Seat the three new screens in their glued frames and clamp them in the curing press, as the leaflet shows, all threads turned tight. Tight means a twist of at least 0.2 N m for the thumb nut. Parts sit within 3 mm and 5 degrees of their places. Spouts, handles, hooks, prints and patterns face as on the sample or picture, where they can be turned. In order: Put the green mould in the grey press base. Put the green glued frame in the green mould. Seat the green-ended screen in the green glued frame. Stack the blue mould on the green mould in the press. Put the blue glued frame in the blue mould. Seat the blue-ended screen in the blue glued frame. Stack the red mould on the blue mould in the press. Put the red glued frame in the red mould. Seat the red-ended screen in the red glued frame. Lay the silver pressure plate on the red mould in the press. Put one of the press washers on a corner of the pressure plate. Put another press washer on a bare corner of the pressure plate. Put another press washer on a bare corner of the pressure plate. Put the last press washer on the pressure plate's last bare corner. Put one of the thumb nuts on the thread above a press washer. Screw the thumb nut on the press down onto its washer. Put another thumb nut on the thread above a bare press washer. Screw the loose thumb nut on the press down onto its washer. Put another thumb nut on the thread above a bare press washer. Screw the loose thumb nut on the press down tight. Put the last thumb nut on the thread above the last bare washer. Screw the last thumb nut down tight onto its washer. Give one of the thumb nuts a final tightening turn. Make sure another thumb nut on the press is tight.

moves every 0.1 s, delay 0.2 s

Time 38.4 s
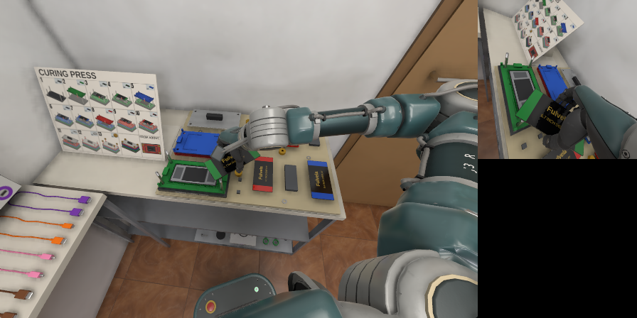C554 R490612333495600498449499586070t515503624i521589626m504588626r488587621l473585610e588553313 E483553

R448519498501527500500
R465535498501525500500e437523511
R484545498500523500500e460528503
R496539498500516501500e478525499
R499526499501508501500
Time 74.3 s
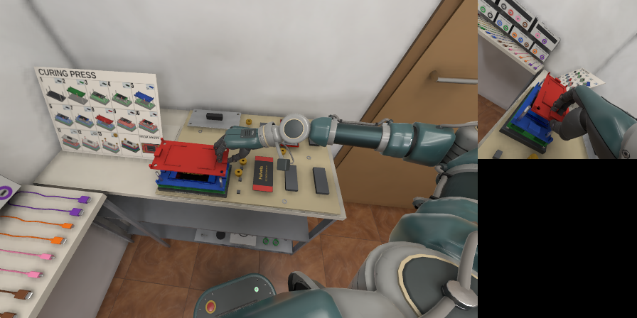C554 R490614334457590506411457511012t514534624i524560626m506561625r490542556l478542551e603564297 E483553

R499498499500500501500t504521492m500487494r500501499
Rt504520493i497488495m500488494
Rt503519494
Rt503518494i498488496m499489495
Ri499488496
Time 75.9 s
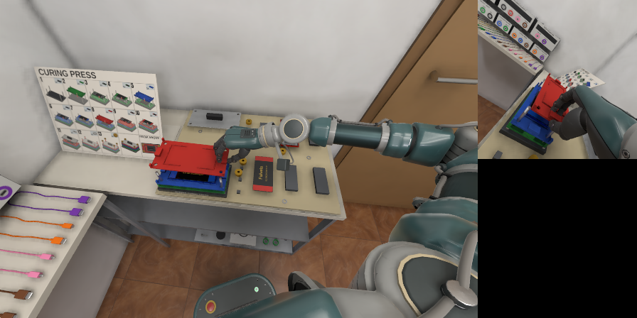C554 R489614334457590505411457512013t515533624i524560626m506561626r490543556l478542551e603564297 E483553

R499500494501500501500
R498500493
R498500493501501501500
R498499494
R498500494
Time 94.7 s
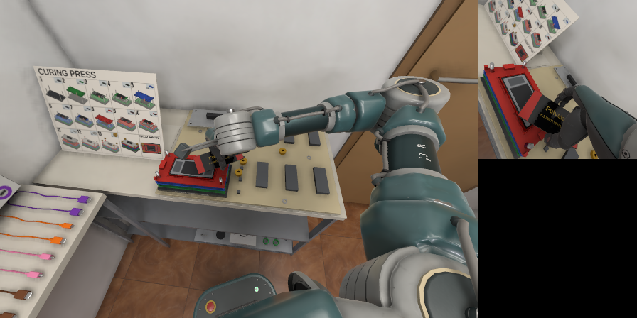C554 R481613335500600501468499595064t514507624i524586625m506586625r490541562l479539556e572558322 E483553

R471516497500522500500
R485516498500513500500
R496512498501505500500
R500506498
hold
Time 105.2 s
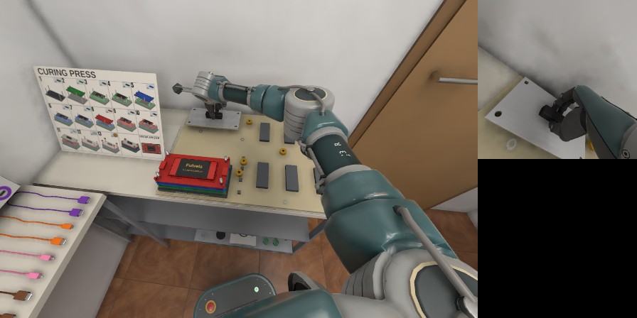C554 R474630404500600501513499599015t515531624i524561625m506562625r490540560l479539555e536567328 E483553

R493479454r500501498l500501498
R493481450e514490500
R492480449e510490500
R492480449t501517494r499501499l500501499e506492500
R492481450e503494500
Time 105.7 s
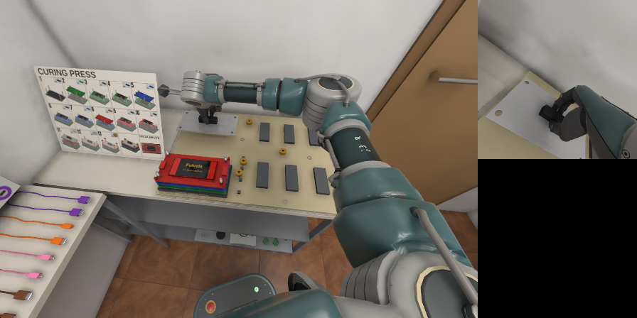C554 R471619382499600501513499599015t515531624i524561625m506561625r491541557l479540552e546561329 E483553

R492481450e500494500
R492481449r500502499l500501499e496492501
R491482449e492492501
R492484451e488495501
R492485455e486494501
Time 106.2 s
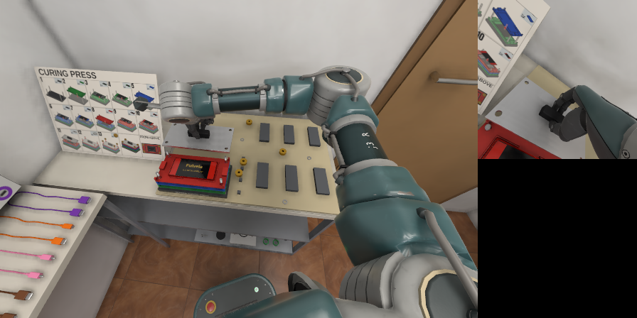C554 R467609356499600501513499599015t515531624i524561625m506562625r490542556l478542551e547556329 E483553

R494498464e489501501
R495508476
R497512488
R498509495
R499504499
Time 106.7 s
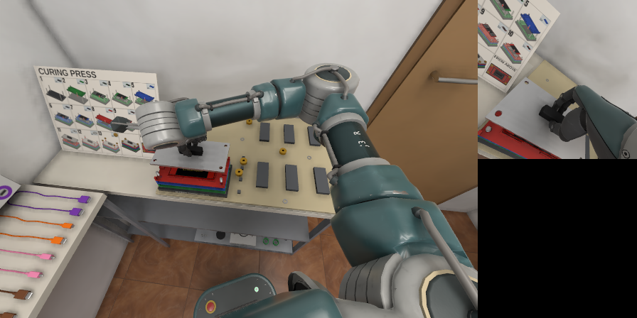C554 R463609337500600501513499599015t515531624i524561625m506562625r490543556l478542551e541557330 E483553

R500500499
hold
hold
R499498499
hold
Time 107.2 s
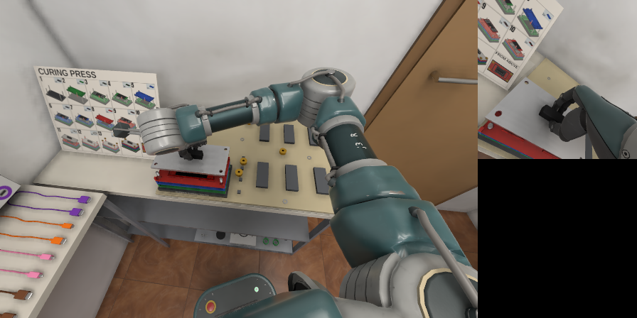C554 R464611337500600500513500599015t515531624i524561625m506562625r490543556l478542551e541558329 E483553

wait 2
R499498498
R499498496
R499499495501500499500
R499500494
R499500494
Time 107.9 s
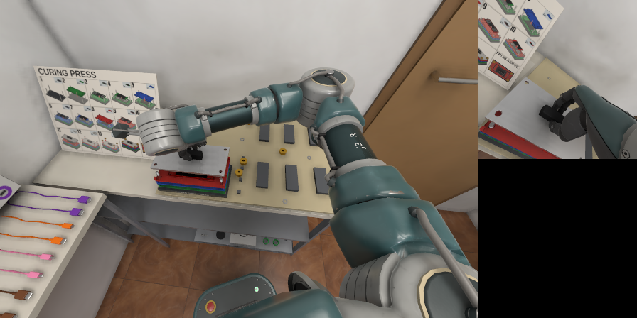C554 R463611337500600501513499599015t515531624i524561625m506562625r490543556l478542551e541558329 E483553

R499499493501500500500e497495500
R499499494e496491500
R499500494e496491500
R500502495e498494500
R500502497e500498500
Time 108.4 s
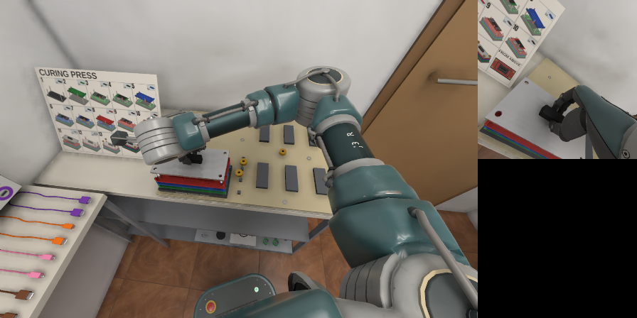C554 R463613334501600502513498599015t515531624i524561625m506562625r490543556l478542551e539558330 E483553

R499503499e500500500
R499503499
R499503499
R500503499
R500501499
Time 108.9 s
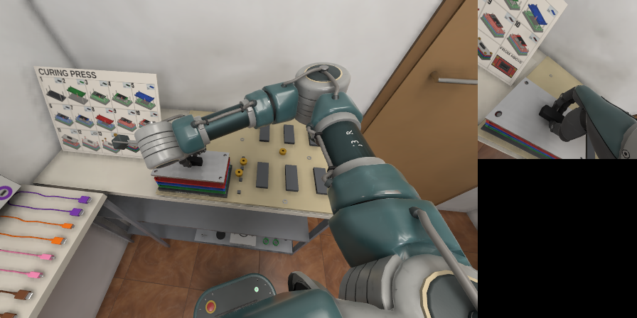C554 R463615333500600502513498599015t515531624i524561625m506562625r490543556l478542551e539556330 E483553

hold
hold
R500501498
R500503498
R500504498
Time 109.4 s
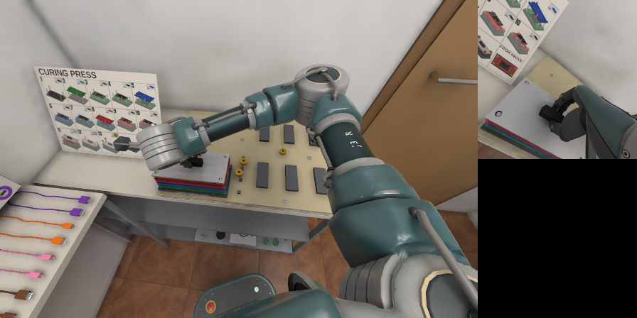C554 R463616333500600502513498599015t515531624i524561625m506562625r490543556l478542551e539557330 E483553

R500504499t501513496i499492498m500494498
Rt500504499i500497499m500498499
R499498499t500499500i500501500m500501500
Rt500499500i500502500
Rt500499500i500502500m500502500
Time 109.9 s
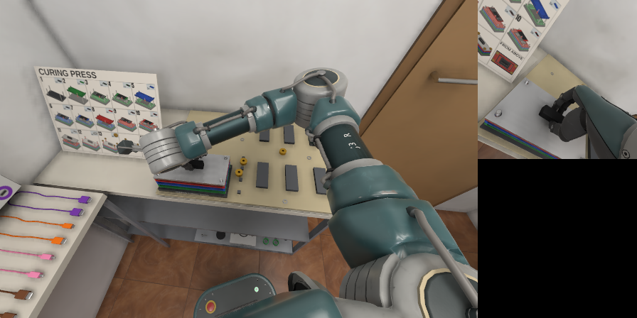C554 R463618333500600502513498599017t515530624i524562626m506562625r490543556l478542551e539559330 E483553

Rt500498500i500502500m500502500
Rt500494500i500506500m500506500r500499501l500499501
Rt500493500i500507500m500507500r500499502
Rt500495500i500506500r500498506l501498505
Rr500499504l501499503
Rl501499506
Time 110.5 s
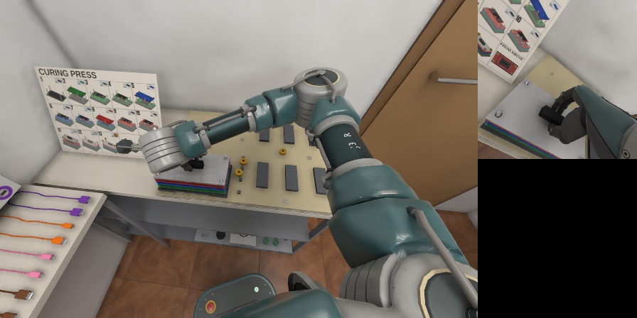C554 R463618333500600502513498599032t515523624i524569626m506570625r490542557l478541552e539558330 E483553

R500497499r500498503
R500493499r500498503l500499504
R499487498r500499503
R499483498
R499485499r500501501
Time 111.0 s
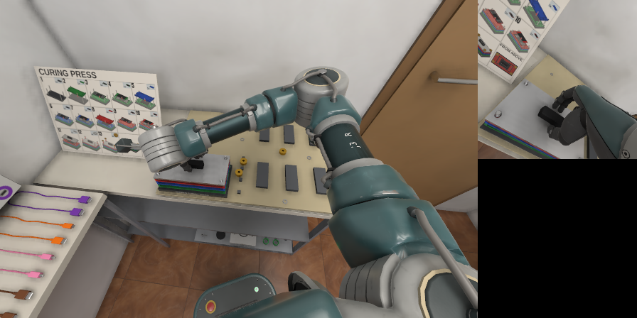C554 R463617333500600502513498599034t515522624i524571626m506571625r490539563l479539558e539558330 E483553

R500490499r500501501
Rr500501501
R499498499501500500500r500500501
hold
hold
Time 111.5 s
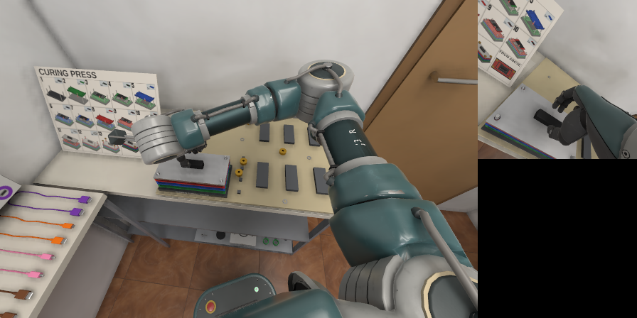C554 R463611333500600502513498599034t515522624i524571626m506571625r490540565l478539559e539555330 E483553

R500500499
Rt500496501i499505501m500497498
Rt500486502i497516502m499483486
Rt500475501i494524501m499476470
Rt501473499i493524498m501478457
Rt500479497i494518496
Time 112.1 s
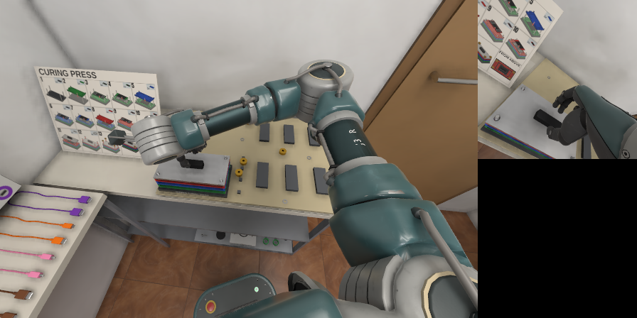C554 R463610333500600503513497599039t514517625i523578627m505565621r490540566l478539559e539555330 E483553

Ri498509497
Rt500496499i499505498m500499494
Rm500501495
hold
hold
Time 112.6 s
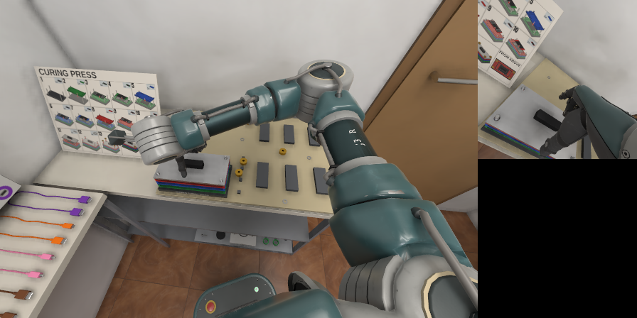C554 R463611333500600503513497599071t515488623i516605624m506543578r490540566l478539559e539555330 E483553

hold
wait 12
R499492500t500503501i499490502
R499487504500497500500t500508501i499484501
R499492520500489500500t500511501i500484496e517481499
R498503537499480500500t500512500i500488490
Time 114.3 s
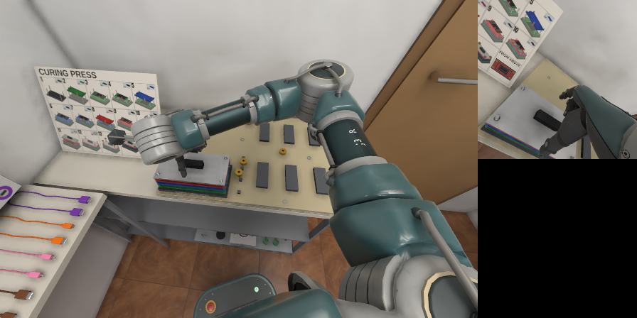C554 R463609334500600503513497599070t515489623i515603624m506544574r490540566l478539559e539554330 E483553

R498514550499475500500t500510496i501489483
R498524556500472500500t500510490i501489487
R498527557500471500500t501512483i502490493e521513497
R497527557500471500500t501510486i502490499e511512498
R497526555500472500500t501511491i501495500e503512499
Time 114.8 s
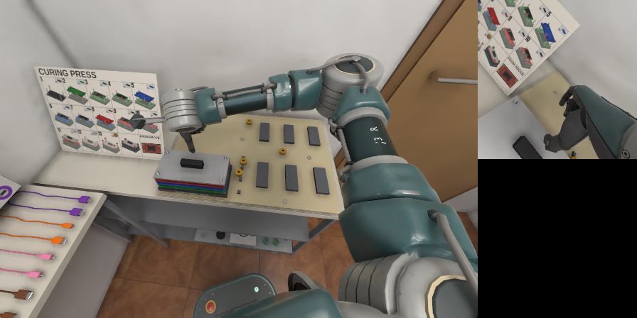C554 R462613354500600501477499597039t515507621i516578609m506544574r490540566l478539559e551553329 E483553

R498527552500473500500t501510497i500496500
R498527546500475501500t500502499i500497499
R498529538501477501500t500501499i501494498m500500499r500501499l501500499
R499527526501482501500t500501500i500499500m500500501r500500501l501500500
R499523512501490501500m500500501r500500501
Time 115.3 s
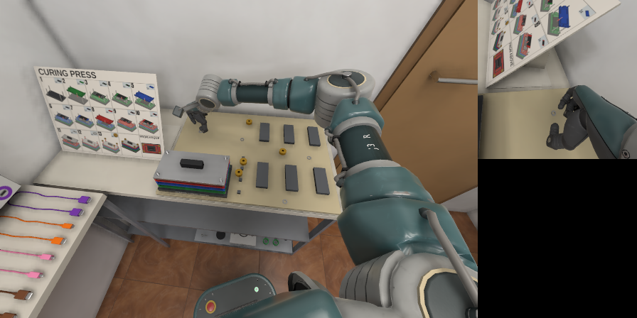C554 R462629385501600499429501571019t517522606i517567607m506544574r490540566l478539559e548562328 E483553

R499515503501496501500t500504500
R499506499t500502499i500498499m500500499r500500499
Rt500502500i500501500m500499500r499500500
R500500498m500499500
Rm500500501
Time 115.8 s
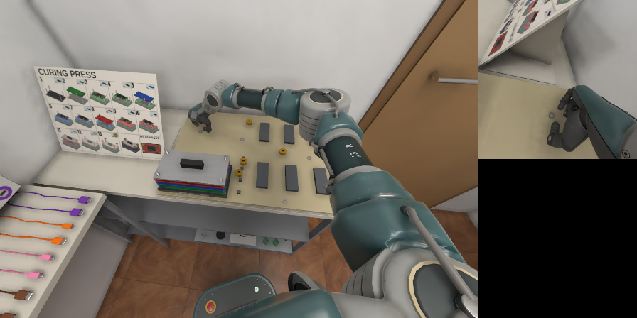C554 R461638390500600500420500560015t517525606i517566607m506544574r490540566l479539559e545568328 E483553

hold
hold
R498502499r501500500
R497506500
R496509500
R496511499
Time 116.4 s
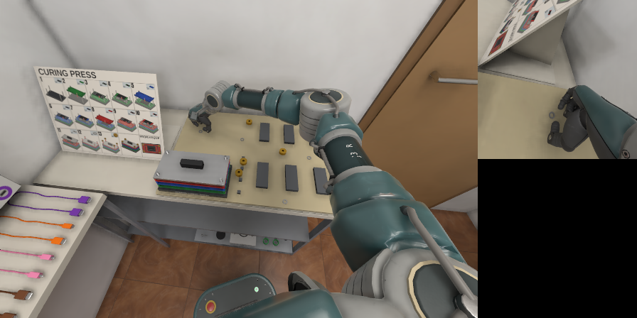C554 R461639390500600500420500560015t517526606i517568607m506543575r490540566l479539559e544569328 E483553

R497510499
R499507499500499500500
R500503499
hold
hold
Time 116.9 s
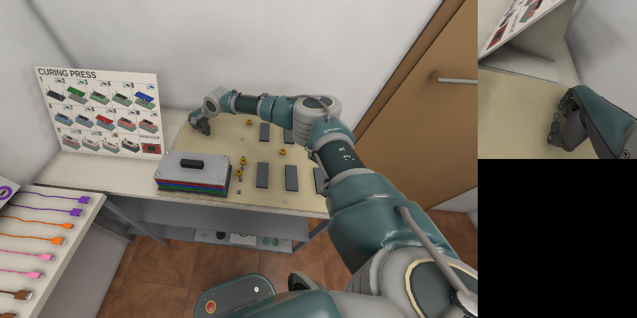C554 R460643391499600500420500560015t517526606i517568607m506543575r491540566l479539559e542572327 E483553

Rt501503500i500498500
Rt500505500i500496500
R500501498
Ri500496501
Ri500496500
Rt501502500i501496500
Rt501502500i501495500
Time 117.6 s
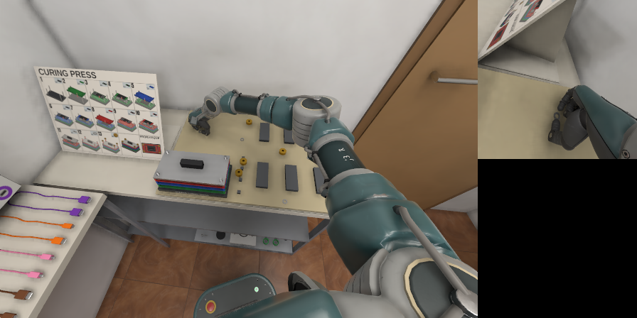C554 R460643391499600500420500560009t517530606i518564607m506543575r491540566l479539559e541572328 E483553

Rt500503500
Rt500503500i500496500
Rt500503500i500496500
Rt501500500i500498500
Rt500500499i500498499m500500499r500500499
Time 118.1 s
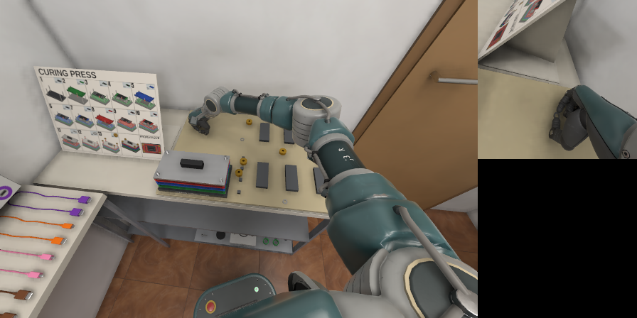C554 R460643391499600500420500560003t517533606i518559607m506543575r491540566l479539559e542572328 E483553

Rt500502498i500497498m500500497r500500497l500500498
Rt500503499
Rt500503499m500500497r500500497l500500497
Rm500500497r500500497
Rm500500497l501501498
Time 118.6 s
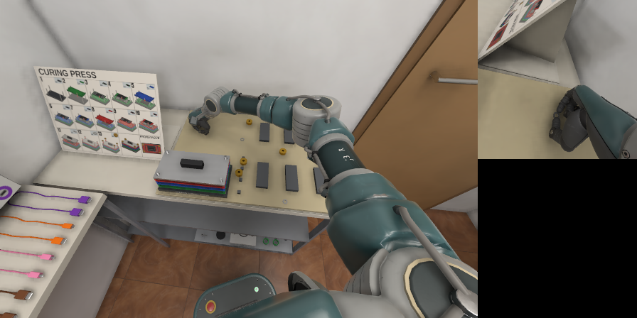C554 R460643391499600500420500560003t517533606i518559607m506544572r491540564l479539558e542572328 E483553

R501500498m500500497r499501498l500501498
R500495497
R498488494500500499500m500501498r500501498l500501498e501490502
R492480482498500496500r500501499
R485476468496500494500m500500499
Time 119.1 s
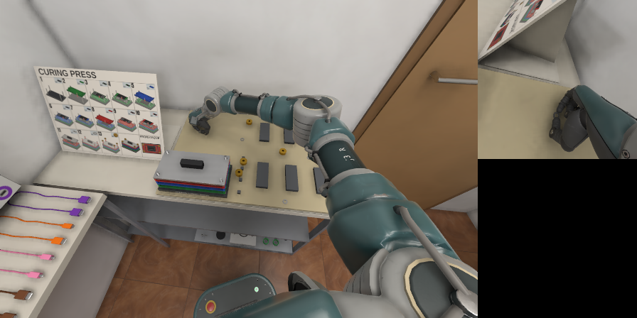C554 R460643390500600500420500560003t517533606i518559607m506544568r490541560l479540555e542572327 E483553

R480475457494500492500t500502499
R478475452493500491500l500500501
R477474451493500490500i500497500m500500501e481477502
R478474451493500490500e478476501
R480476455493499491500e478481500
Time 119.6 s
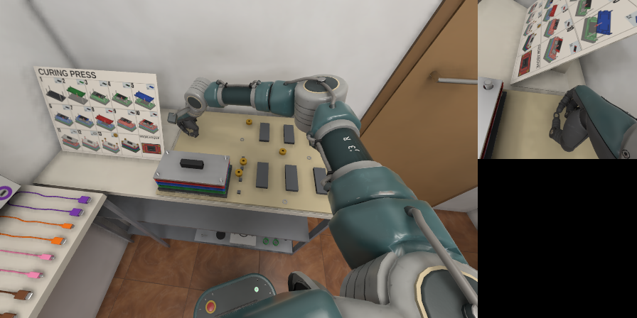C554 R452631373511599492421514559003t517533606i518559607m507544567r490541559l479541554e540561329 E483553

R482479461494499493500
R487486471496500495500
R492492482498500496500
R497496491
hold
